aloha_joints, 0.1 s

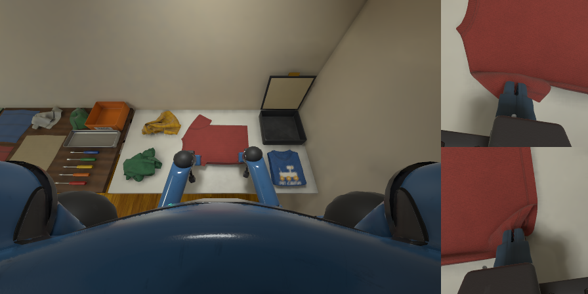R joints -16 -12 114 -5 -85 16, 418 -138 59, 31 0 -95, 0 -100 -1, 2. L joints -17 -17 126 -6 -88 16, 390 142 105, 36 -1 -93, -1 -100 0, 3. Torso joints 721. Base. Head 0 63. Camera 93 0 847, 46 0 -89, 0 -100 0
[-0.305, -0.301, 2.195, -0.102, -1.541, 0.286, 0.03, -0.277, -0.205, 1.983, -0.080, -1.476, 0.278, 0.02, 0.721, 0.000, 0.000, 0.000, 0.003, 1.098]

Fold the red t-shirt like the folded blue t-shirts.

[-0.263, -0.164, 2.116, -0.076, -1.673, 0.238, 0.00, -0.246, -0.119, 1.928, -0.050, -1.591, 0.245, 0.01, 0.721, 0.000, 0.000, 0.000, 0.003, 1.098]
